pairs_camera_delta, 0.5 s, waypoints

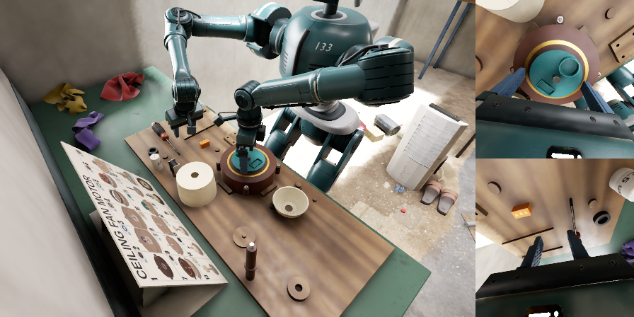R -186 -97 914, -19 44 88, -84 40 -38, 48. L 33 -9 802, 2 71 71, 26 -69 68, 110. Base. Camera 1485, -1 -71 -71

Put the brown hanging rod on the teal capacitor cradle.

R: position x=+0 y=+0 z=+0 | L: position x=-1 y=+23 z=-109 rotation rx=+0.0 ry=+0.0 rz=+0.0 grip=-42 | base forward=+0 left=+1 turn_left=+0.0
